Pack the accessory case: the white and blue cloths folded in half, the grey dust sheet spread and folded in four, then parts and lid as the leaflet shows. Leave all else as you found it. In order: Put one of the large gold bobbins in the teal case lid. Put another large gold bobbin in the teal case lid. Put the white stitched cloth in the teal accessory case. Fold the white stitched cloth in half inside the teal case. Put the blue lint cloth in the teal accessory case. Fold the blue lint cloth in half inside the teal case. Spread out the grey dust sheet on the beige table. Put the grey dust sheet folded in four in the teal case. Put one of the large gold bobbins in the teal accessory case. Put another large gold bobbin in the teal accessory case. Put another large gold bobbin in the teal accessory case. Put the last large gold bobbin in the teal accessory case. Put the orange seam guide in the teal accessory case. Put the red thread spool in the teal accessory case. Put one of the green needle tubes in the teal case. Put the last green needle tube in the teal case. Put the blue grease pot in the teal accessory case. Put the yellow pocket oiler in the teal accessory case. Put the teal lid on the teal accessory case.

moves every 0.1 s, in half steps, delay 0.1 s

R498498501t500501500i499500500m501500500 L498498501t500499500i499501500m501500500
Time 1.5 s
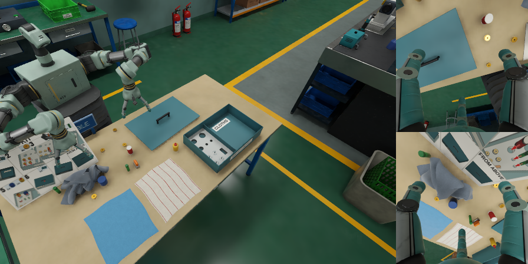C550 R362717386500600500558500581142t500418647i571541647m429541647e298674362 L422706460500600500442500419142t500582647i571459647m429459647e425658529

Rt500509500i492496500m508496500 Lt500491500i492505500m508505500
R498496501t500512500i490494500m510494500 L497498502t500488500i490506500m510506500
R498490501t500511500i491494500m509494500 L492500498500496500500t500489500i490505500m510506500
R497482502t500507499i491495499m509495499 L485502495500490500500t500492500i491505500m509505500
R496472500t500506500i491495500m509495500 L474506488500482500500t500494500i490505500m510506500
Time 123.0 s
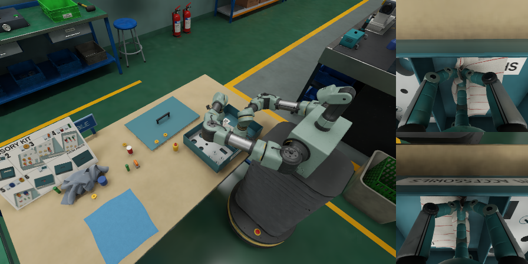C550 R577758445500600500403500474001t500490643i506505643m492503644e620714497 L545758477501600499527501596001t500507645i508492644m494496646e529690410

hold
L502496499
hold
hold
Rt500518488i477485480m526487479 Lt500478484i475518478m529517474
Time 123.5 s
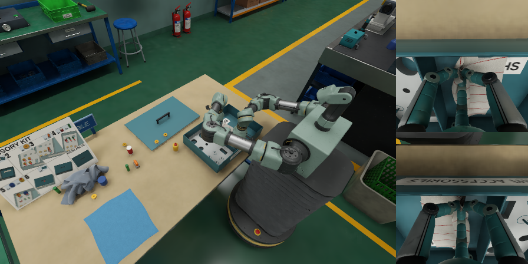C550 R576757444500600500403500474001t500490643i506505643m492503644e619714497 L544757477501600499527501596001t500507645i508492644m494496646e528690409

Rt500505496i492494493m511495492 Lt500494494i490509491m512507489
Rt500488502i511505502m492506501 Lt500514500i509498500m490494499
Rt500482503i518509504m485511503 Lt500520501i516493502m482489501
Rt500481503i520511504m482512503 Lt500521503i518491504m480487503
Rt500491501i512506502m489507502 Lt500510501i511494502m488493502
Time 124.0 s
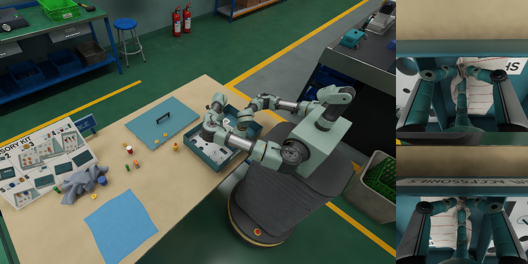C550 R576757444500600500403500474026t500477646i517510646m482510645e619714497 L544757477501600499527501596026t500523646i518489645m483490645e528690409

Rt500498501i504502501m496502501 Li504498501
Lt500499500
Rt500501500i499500500 Li499501500
hold
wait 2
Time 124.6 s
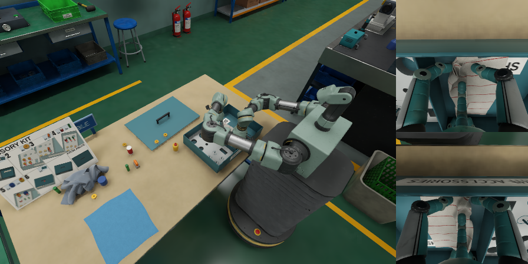C550 R576757444500600500403500475040t500472646i524514647m475514647e619714497 L544757477501600499527501596040t500528647i524486647m475486646e529690409

hold
R503498501
L503496501
hold
R503498501
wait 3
R503496501 L503496501
R503490501 L504492500
R503484501 L504486500
R504478500 L506476501
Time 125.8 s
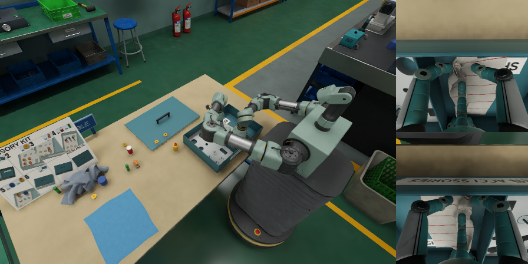C550 R576757444500600500403500475040t500472646i524514647m475514647e619714497 L544757477501600499527501596040t500528647i524486647m475486646e529690409

R506472501 L504470502
R506466501 L504464502
R505462504 L504462502
R508454505500498500500 L505454504500498500500
